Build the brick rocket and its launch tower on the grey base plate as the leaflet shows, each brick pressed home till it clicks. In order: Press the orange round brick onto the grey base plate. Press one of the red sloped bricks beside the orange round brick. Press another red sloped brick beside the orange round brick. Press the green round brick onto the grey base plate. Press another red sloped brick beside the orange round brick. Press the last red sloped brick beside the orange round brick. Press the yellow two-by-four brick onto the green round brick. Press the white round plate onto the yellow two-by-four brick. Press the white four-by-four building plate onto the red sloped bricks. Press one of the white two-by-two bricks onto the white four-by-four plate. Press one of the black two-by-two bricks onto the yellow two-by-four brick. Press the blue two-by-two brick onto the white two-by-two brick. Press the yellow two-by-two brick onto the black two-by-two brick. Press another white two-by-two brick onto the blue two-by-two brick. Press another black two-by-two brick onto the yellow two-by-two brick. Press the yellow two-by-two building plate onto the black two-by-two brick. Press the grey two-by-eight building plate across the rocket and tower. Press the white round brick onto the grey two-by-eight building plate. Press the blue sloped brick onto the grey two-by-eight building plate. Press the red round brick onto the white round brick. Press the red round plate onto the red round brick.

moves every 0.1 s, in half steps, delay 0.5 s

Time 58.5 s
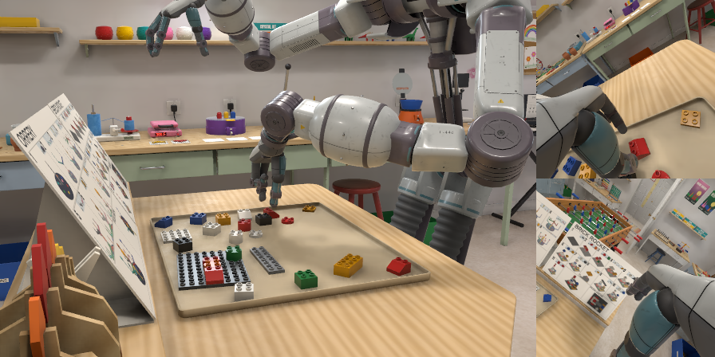C513 R437493619500600500410500456119t521486652i530630654m506630655e491492728 L500587563500600500544500410023t521472653i522411654m509446592e608544494

L504526502
L500522500500496500500
L498520501
L500516500
L500510500
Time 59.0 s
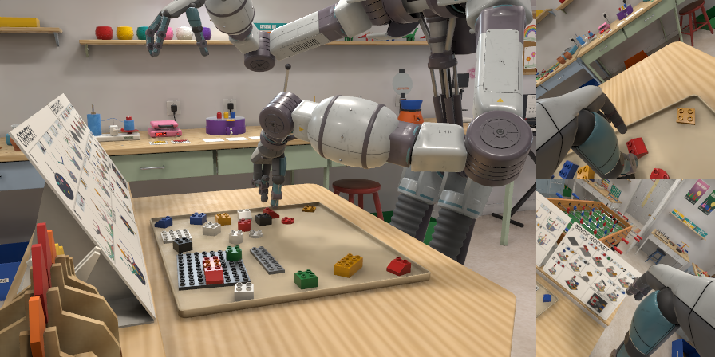C513 R437493619500600500410500456119t521486652i530630654m506630655e491492728 L501589564501600501545500411023t521472653i522411654m509446592e609545494

hold
hold
Lt500498500i500501500
Lt500495500i500504500
hold
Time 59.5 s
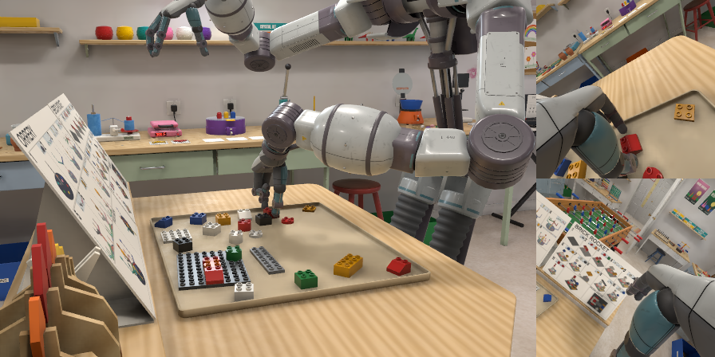C513 R437493619500600500410500456119t521486652i530630654m506630655e491492728 L501593564501600501547500412023t521472653i522411654m509446592e610546496

Lt500496500i500504500
Lt500496500i500504500
Li500504500
Lt500501500i500499500
Lt501493498i501508498m500500499
Lt502483495i503517495m500500496
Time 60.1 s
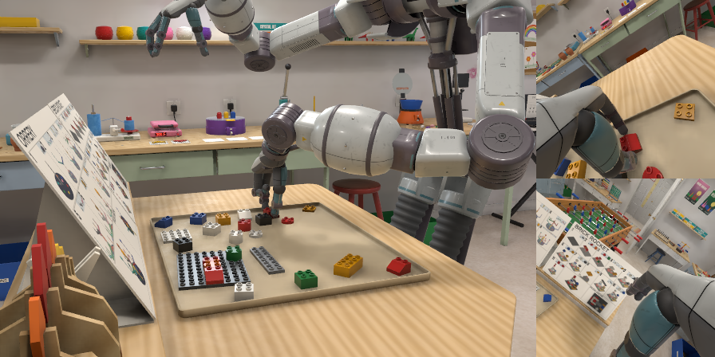C513 R437493619500600500410500456119t521486652i530630654m506630655e491492728 L501593564501600501547500412017t521467653i522415655m509446592e610546496

Lt502477493i504523493
Lm500500496
Lt502478493m500500496
Lm500500496
Lm500500496
hold
Lm500500496
